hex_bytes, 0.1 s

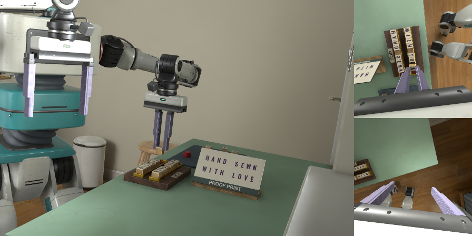R -261 191 1004, 0 100 0, -73 0 -68, 128. L -14 334 1343, 0 100 0, -93 0 37, 21. Base. Camera 418, 2 17 98, 99 -11 0

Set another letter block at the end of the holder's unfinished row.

8008008008008008000007FE7FF81D800800800FFF800800800
